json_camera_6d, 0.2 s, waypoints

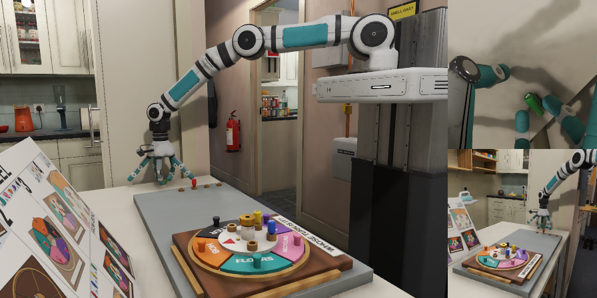R -232 114 1150, 2 99 16, -2 -16 99, 50, tips 0 -34 147, 113 -37 129, 19 26 147, -19 26 146, -113 -37 129. Base. Camera 319, -3 -99 -16
{"arm": {"position": [-0.232, 0.114, 1.150], "rotation": [-1.000, 0.027, -0.016, -0.020, -0.158, 0.987], "gripper": 0.050, "thumb": [0.000, -0.034, 0.147], "index": [0.113, -0.037, 0.129], "middle": [0.019, 0.026, 0.147], "ring": [-0.019, 0.026, 0.146], "little": [-0.113, -0.037, 0.129]}, "base": [0.000, 0.000, 0.000]}

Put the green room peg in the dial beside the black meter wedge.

{"arm": {"position": [-0.232, 0.119, 1.151], "rotation": [-0.999, 0.021, 0.027, 0.023, -0.159, 0.987], "gripper": 0.050, "thumb": [0.000, -0.034, 0.146], "index": [0.113, -0.037, 0.130], "middle": [0.019, 0.027, 0.147], "ring": [-0.019, 0.026, 0.146], "little": [-0.113, -0.037, 0.129]}, "base": [0.000, -0.001, 0.000]}
